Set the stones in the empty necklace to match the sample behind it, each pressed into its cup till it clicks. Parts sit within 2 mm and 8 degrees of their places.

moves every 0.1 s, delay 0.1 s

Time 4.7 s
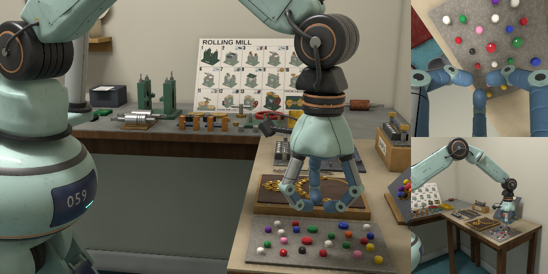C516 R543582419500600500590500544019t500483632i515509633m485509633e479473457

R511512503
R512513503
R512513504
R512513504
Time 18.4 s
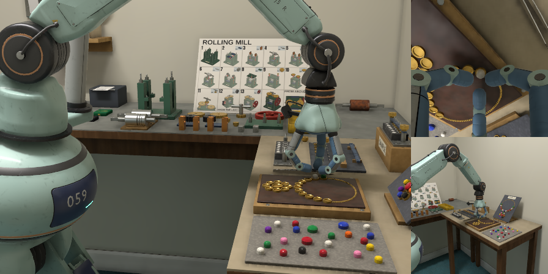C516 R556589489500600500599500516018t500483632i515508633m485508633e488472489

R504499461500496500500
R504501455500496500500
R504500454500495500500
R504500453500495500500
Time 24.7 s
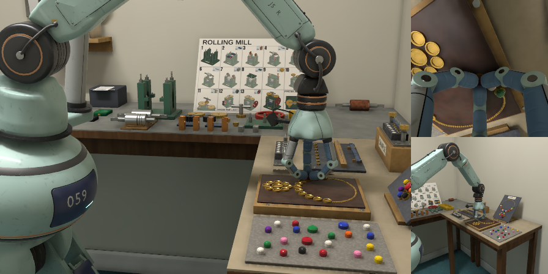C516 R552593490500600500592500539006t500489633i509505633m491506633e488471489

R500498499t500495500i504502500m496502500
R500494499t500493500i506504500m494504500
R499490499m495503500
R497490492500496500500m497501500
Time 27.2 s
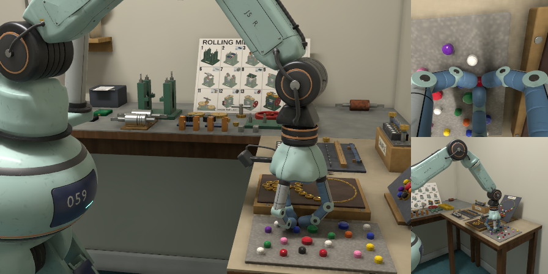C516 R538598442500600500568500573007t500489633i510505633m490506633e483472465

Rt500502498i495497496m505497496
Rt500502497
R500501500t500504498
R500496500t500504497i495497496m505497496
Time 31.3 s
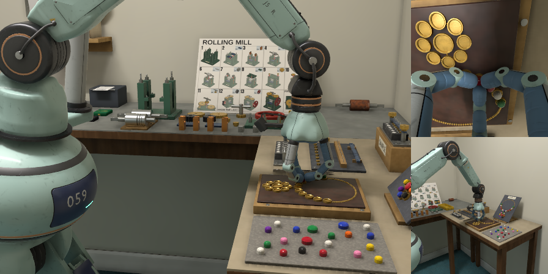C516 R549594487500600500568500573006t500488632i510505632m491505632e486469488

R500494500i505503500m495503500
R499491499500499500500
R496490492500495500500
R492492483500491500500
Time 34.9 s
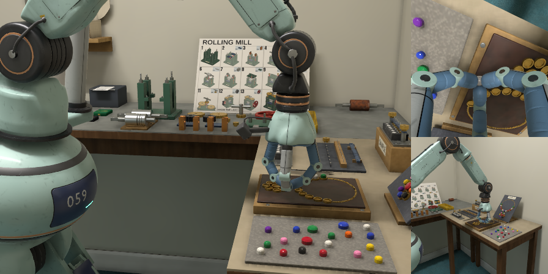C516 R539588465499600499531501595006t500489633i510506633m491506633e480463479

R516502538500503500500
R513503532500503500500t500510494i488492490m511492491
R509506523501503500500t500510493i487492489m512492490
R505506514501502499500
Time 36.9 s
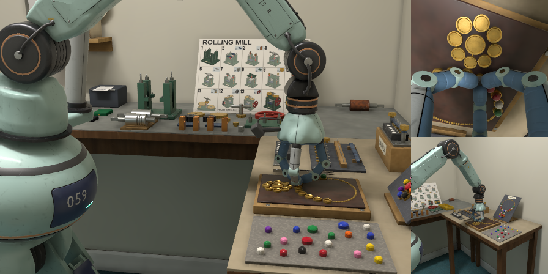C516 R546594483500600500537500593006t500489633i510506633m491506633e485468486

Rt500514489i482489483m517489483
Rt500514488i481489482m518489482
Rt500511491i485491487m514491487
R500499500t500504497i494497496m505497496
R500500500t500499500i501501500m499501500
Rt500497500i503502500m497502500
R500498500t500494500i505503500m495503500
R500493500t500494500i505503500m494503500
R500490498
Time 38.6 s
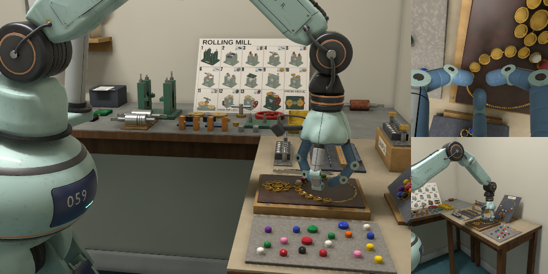C516 R555589459499600500544500590019t500482633i515509633m485509633e488475474

R517501455500503500500
R517503456499503500500
R515509460499503500500
R513515466500503499500
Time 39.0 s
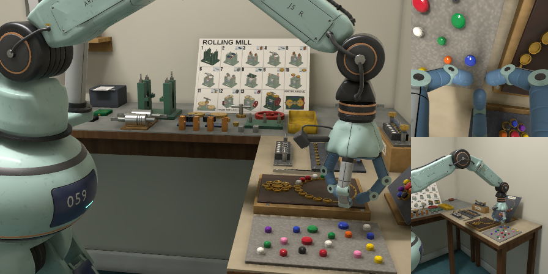C516 R563590440500600500549500587019t500482633i515508633m485509633e492487465

R510516476500502499500
R506513486499502500500
R502507494
hold
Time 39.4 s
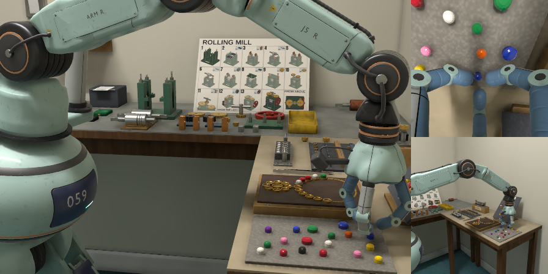C516 R567596430499600500551500586019t500482633i515508633m485509633e494496461

hold
hold
R501505501t500505500i495498500m505497500
R501510502
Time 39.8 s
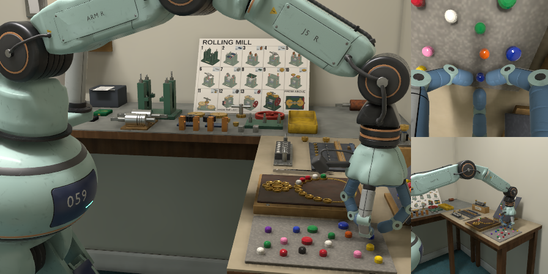C516 R567596430500600500551500586019t500483633i515508633m485509633e494497461

R501508501t500505500i495497500m505497500
Rt500505499i495497499m505497499
Rt500505500i495497500m505497500
Rt500502498i496498497m504498497
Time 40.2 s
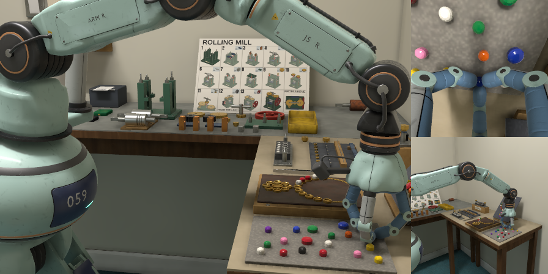C516 R567599431500600500551500586007t500488633i510506634m490506633e495498461

Rt500503497i495497495m505497495
hold
R500496500
R499488502t500504497i495496496m505497496
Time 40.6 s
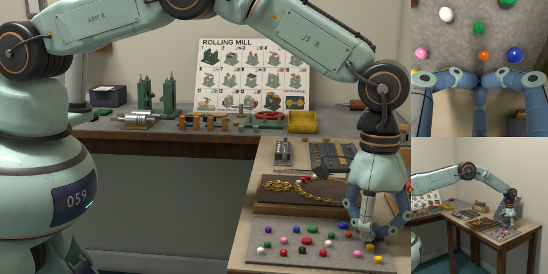C516 R567598431500600500551500586006t500489633i509506633m491506632e494498461

R496481509
R492479518500499500500t500505497i493496495m506496496
R486483531t500505496i492495494m507496495
R481488541500499500500t500506496m508495494
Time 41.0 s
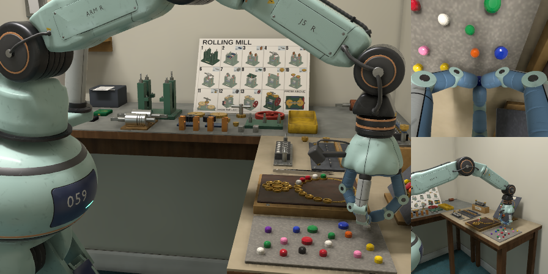C516 R564591436500600500551500586006t500489633i509506633m491505632e491486465

R479493548500498500500i491494493
R478498550t500507495i490494493m509494493
R477500550
R478500550501499500500t500508494i489493491m510494492
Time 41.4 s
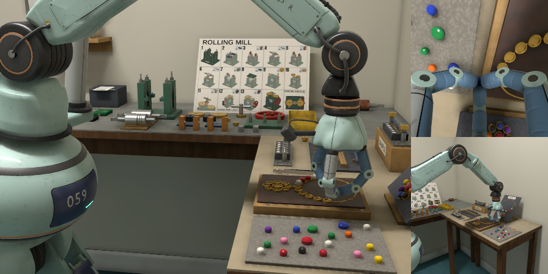C516 R555588457500600499549500587006t500488633i509505633m491505632e486472476

R480502546m511493491
R483504539500499501500t500509493i488492490m512493491
R488506527500499501500
R493507516t500510492i487492488m513492489
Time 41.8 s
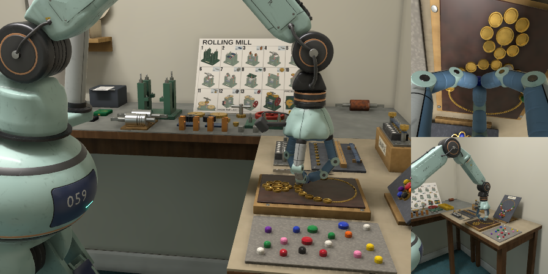C516 R546589476500600499548501588006t500488633i509505633m491505632e483466483

R497505507501499500500
Rt500511491i485491487m514492488
Rt500512491m515491487
Ri484490486
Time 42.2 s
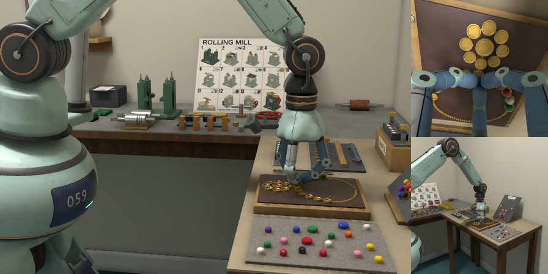C516 R545591479500600500547500588006t500489632i509505633m491505632e483466484

Rt500513490i484490485m516490486
R500503499i483489484m517490485
R499507499
R499508500t500514489i482489483m517490484
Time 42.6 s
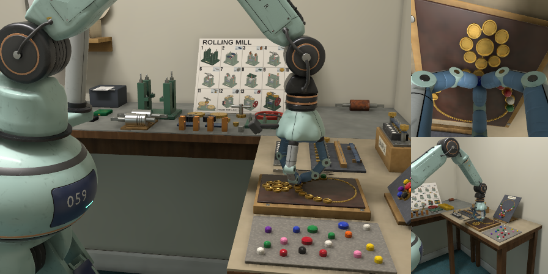C516 R545592479500600500547500588006t500489633i509505633m491505632e484467484

R500508500
R500508500
R500510500
R500510500
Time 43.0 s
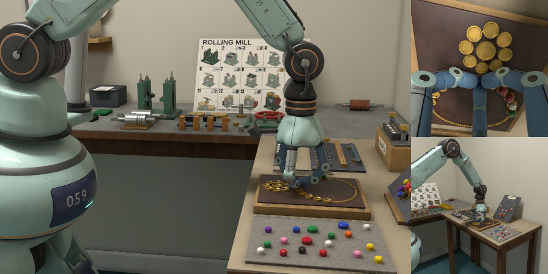C516 R545594479501600500547500588006t500489632i510506632m491506632e485468484

R500508500
R500503500
R500497500
R500496500
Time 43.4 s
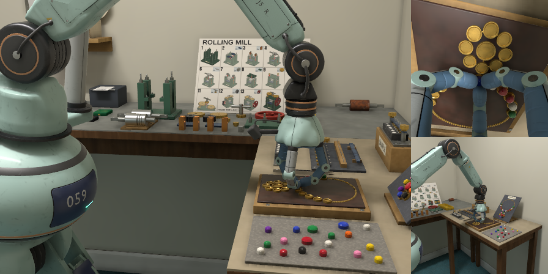C516 R545594479500600500547500588006t500489632i509506632m491505632e484468484

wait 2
R500498500t500507495i490494492m510494492
R500499500t500500499i499500500m501500500
R500498500t500498500i502501500m498501500
R500496500t500495500i504502500m496502500
R500493500t500494500i506503500m494503500
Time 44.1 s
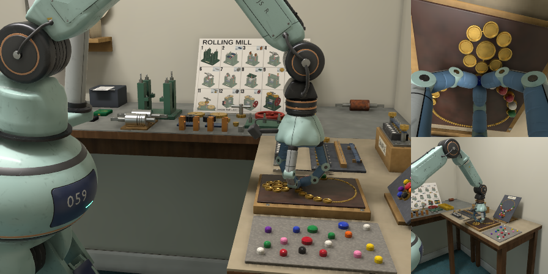C516 R545593479500600500547500588007t500487632i510506633m490506632e484467484

R499491499
R499491491500499500500
R500493480500498500500
R500496467500497500500
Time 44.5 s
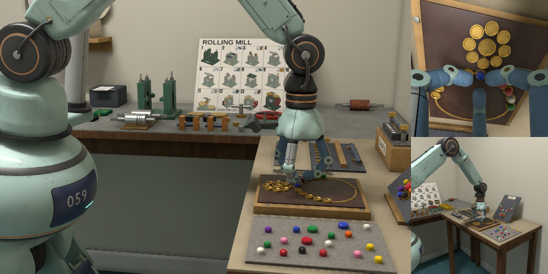C516 R545589476500600500546500589019t500482632i515509633m485508633e482465482

R499499456500497500500
R499500450500497500500
R499500447500497500500
R499500447500496500500
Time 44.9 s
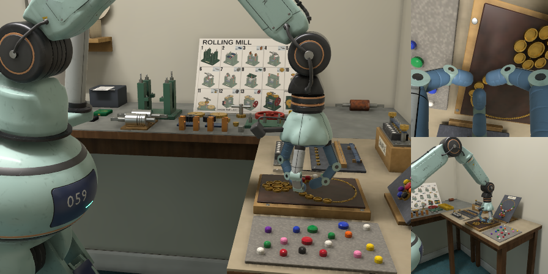C516 R545589456500600500542499591019t500482632i515509633m485508633e482468472

R499500447499496500500
R499501447499497500500
R498503448499497500500
R499508452500497500500
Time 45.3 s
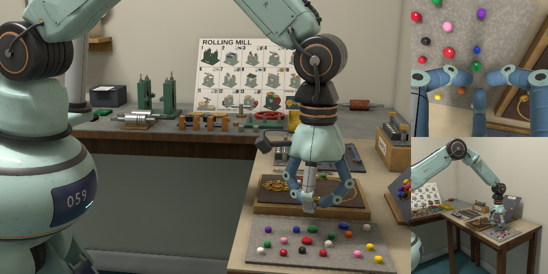C516 R544589433500600500537500593019t500482632i515509633m485508633e482474461

R500514459500497500500
R500516471499498500500
R500513483499499500500
R500507493
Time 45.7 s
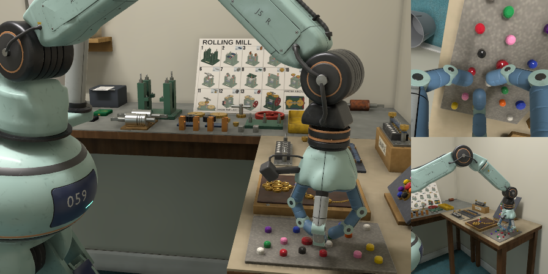C516 R544595417500600500533500594019t500482632i515509633m485508633e484482454

R500502498
hold
hold
R500505501500499500500t500505500i495497499m504498500
R499510501
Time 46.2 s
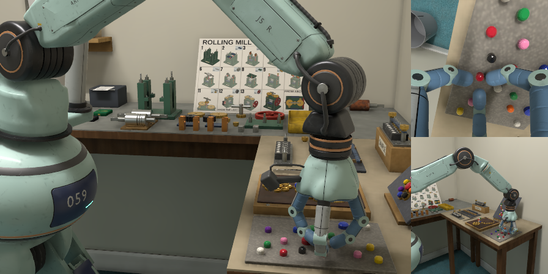C516 R544596416500600500533500594019t500482632i515509633m485508633e484483453

R500508500t500505500m504498500
R500503500t500504500i496498500m504497500
Rt500504500i496498500m504497500
Rt500499500i499500500m501500499
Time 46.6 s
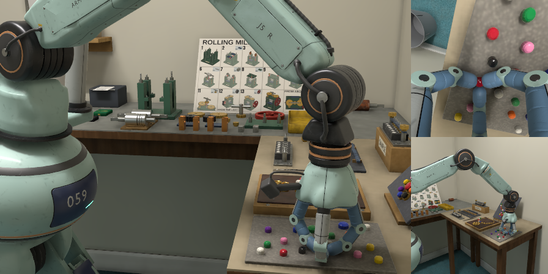C516 R544599416500600500532500595007t500488633i510506633m490506633e484484453

Rt500502498i496498497m505498496
R500500500i496498496
R500495500t500504498i495497497m505497497
R500488501t500504498
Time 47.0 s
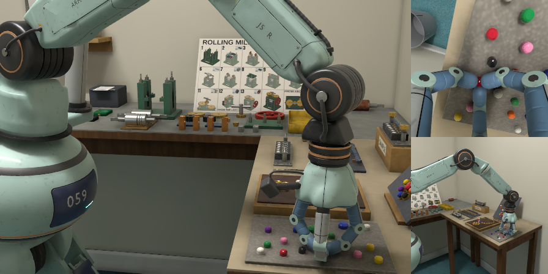C516 R544598416500600500532500595006t500488632i509505632m491506632e484483453

R501482509t500505498i495497497m505496497
R502479519t500505497i494496496m506496496
R503482532t500506496i493496495m507495495
R504488543
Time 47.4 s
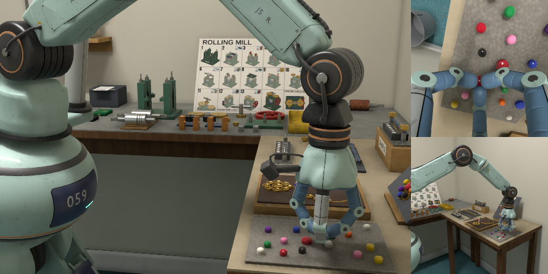C516 R545590422500600500532500595006t500489633i509505632m491506633e482476458

R504494549t500507495i492495494m508494494
R504499550i491494493m509494493
R505500552
R505501552t500509494i490493492m510493492
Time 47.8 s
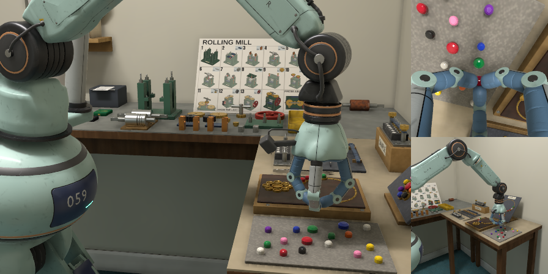C516 R546588443500600500532500595006t500489633i509505632m491506633e483470469

R504502547
R503504540t500510493i489493490m511492491
R503506527
R502507516t500511492i488492489m512492490
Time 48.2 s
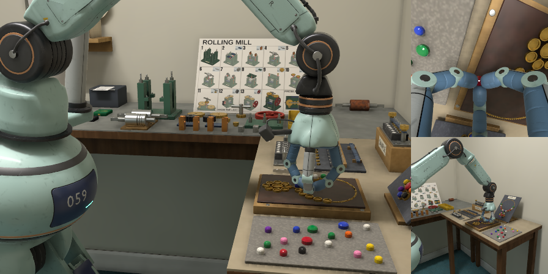C516 R548589463500600500532500595006t500489633i509505632m491506633e484469477

R501505507i487491489m513491489
hold
R500500500t500512491i486491487m514490488
Rt500513490i485490486m515490487
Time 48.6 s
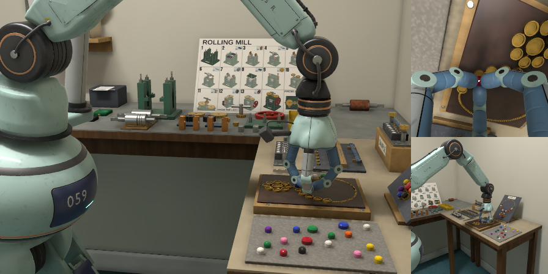C516 R548591466500600500532500595006t500489633i509505632m491506633e485469478

hold
R500504500t500514489i484489485m516489486
R500507500
R500508500t500515488i483489483m517489484
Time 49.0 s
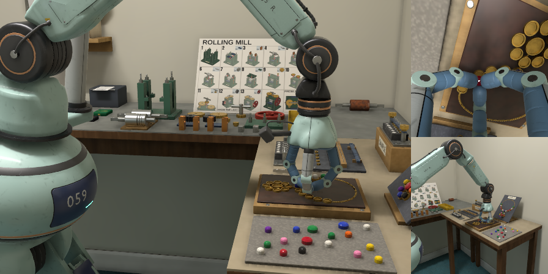C516 R548592466500600500532500595006t500489633i509505632m491506633e485470478

R500508500
R500508500
R500511500
Rt500514489i482489484m518489483
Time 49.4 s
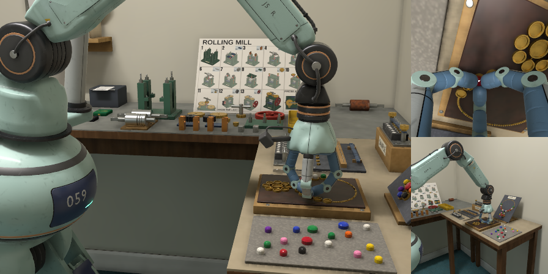C516 R548594466500600500532500595006t500489632i509505632m491506632e486471477

hold
R500503500
R500498500
R500497500
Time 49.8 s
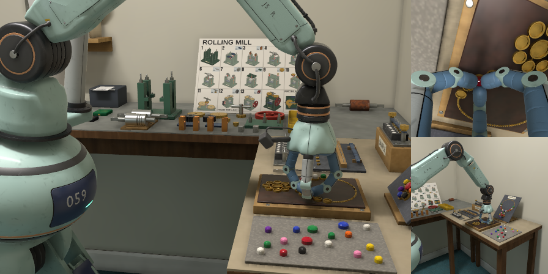C516 R548594466500600500532500595006t500489632i509505632m491506632e486471477

hold
R500497500
hold
Rt500511492i486492488m515492488
R500499500t500504497i495497496m505497496
Rt500499500i501500500m499501500
Rt500496500i503502500m497502500
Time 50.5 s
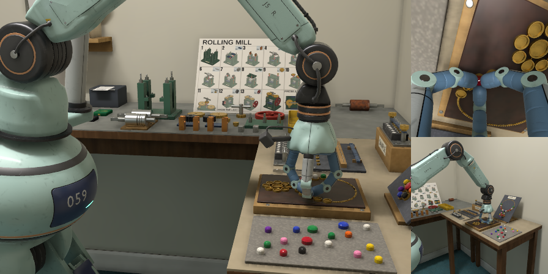C516 R548594466500600500532500595006t500488633i509505633m491506633e486471477

R500497500t500494500i505503500m495503500
R499493500i505503500m495503500
R500490499500501500500
R504491494500506500500m498501500
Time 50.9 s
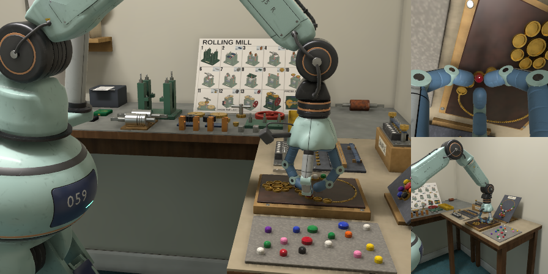C516 R548591465500600500533500594017t500483633i514508633m486509633e485469478

R510493487500511500500
R516496477500513500500
R522499469500514500500
R525501465500514500500
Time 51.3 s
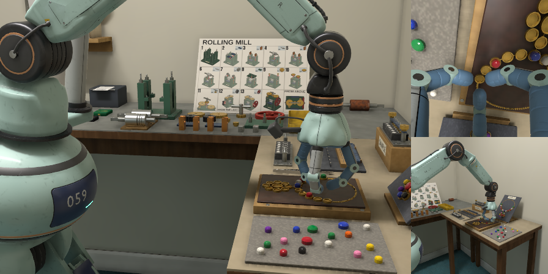C516 R555589456500600500550500587019t500482633i515508633m485509633e487474474

R526503464499514500500
R523509467499513500500
R520515472500512499500
R515516479500510499500
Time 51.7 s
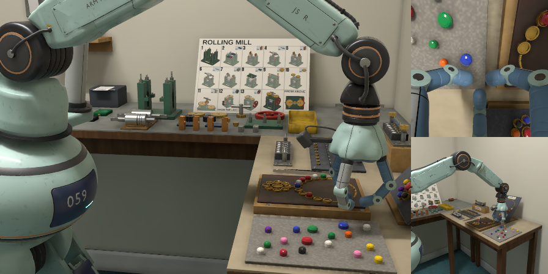C516 R565592442499600500566500575019t500482633i515508633m485509633e493488467

R509513488499508499500
R504507495499505500500
R501502498500502500500
hold
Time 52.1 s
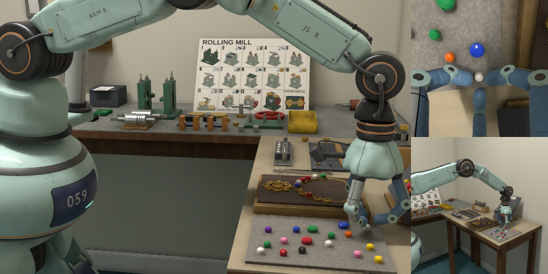C516 R568596439499600500572500569019t500482633i515508633m485509633e495494465

hold
R500505501t500506500i496498500m504497500
R500510501
R500508500t500505500i496498500m504497500
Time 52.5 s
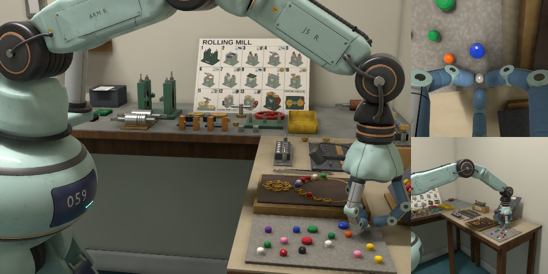C516 R568598439500600500572500569012t500487633i512507633m488507633e495495465

Rt500505500i495497500m505497500
Rt500505500m505498500
Rt500502498i497498497m503498497
Rt500503496i495497495m505497495
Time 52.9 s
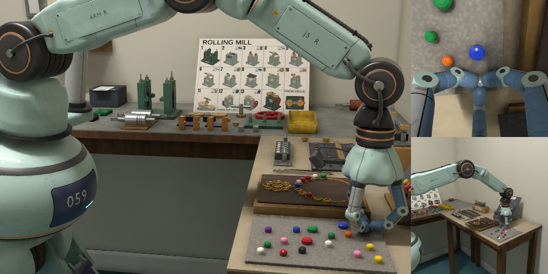C516 R568598439500600500572500569006t500490634i510506634m490506634e495495465

hold
R499495501t500503498
R498488502500501500500t500504498i495497497
R495482508500505500500t500504497i494497496m506497496
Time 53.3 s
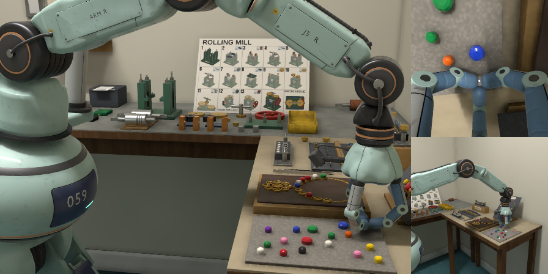C516 R567596439500600500573500569006t500489632i510506632m490505632e494493465

R489479517500509500500
R481482529500511500500t500505496i493496495m507496495
R475488538500511500500t500506496i492495494m508495494
R474496539500511500500
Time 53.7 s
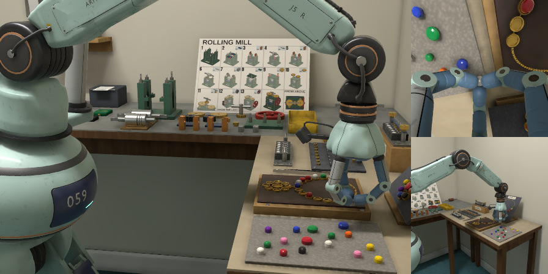C516 R560589451500600500582500557006t500489632i510506632m490505632e489478471

R477502535500510500500t500507495i491494493m509494493
R484506525500509501500
R490507515501508501500t500508494i489494492m510494492
R495505507i489493491m511493491
